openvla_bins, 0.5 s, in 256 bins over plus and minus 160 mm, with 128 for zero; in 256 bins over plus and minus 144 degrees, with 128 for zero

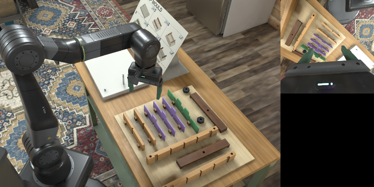R 17 -5 1108, 0 66 75, -94 -25 22, 95. Base. Camera 1084, -1 -67 -75

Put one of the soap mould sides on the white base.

201 211 111 128 141 142 87 128 128 128
